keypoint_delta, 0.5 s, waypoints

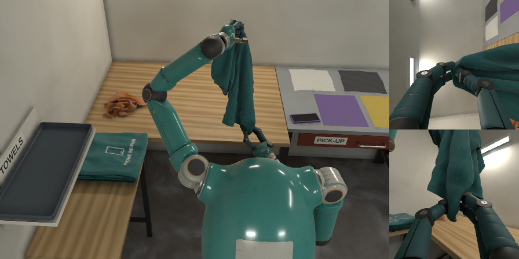R 236 1067 1315, -58 -53 62, 78 -13 61, 0, tips 0 -6 146, 12 5 147, -12 6 147. L 166 618 1354, 46 13 88, -6 99 -12, 0, tips 0 8 146, 12 -6 148, -12 -7 147. Base. Camera 2074, 0 63 78, 100 0 0

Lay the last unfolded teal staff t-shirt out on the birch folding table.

R593408500462571499455551493t500527483i500479488m500478488 L473527515508507493509508494t500473484i500522488m500522488 B500500500
